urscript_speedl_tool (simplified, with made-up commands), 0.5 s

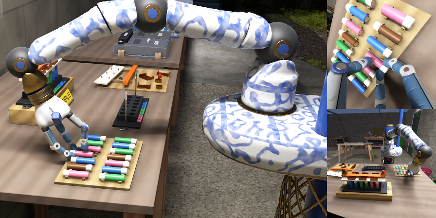R -203 529 960, 46 89 -3, -89 46 7, 23, tips 0 -30 146, 13 4 150, -14 5 150. Base. Camera 557, 2 39 92, 100 -5 0

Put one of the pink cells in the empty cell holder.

speedl(in_tool([-0.001, -0.008, -0.013, 0.00, 0.00, 0.00]), a=5)
rq_move(242)
set_thumb([0.000, 0.000, 0.000])
set_index([0.002, 0.004, 0.001])
set_middle([0.002, 0.002, -0.001])
set_base([0.000, 0.000, 0.000])
